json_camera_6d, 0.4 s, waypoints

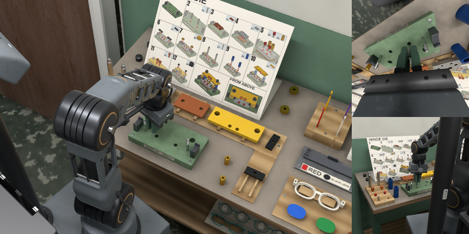R -59 22 1349, -3 62 79, -71 -57 42, 9. Base. Camera 1152, 1 -62 -78
{"arm": {"position": [-0.059, 0.022, 1.349], "rotation": [-0.702, 0.547, -0.456, -0.712, -0.566, 0.416], "gripper": 0.009}, "base": [0.000, 0.000, 0.000]}

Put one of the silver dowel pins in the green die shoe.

{"arm": {"position": [-0.059, 0.029, 1.356], "rotation": [-0.701, 0.549, -0.454, -0.712, -0.565, 0.416], "gripper": 0.000}, "base": [0.000, 0.000, 0.000]}
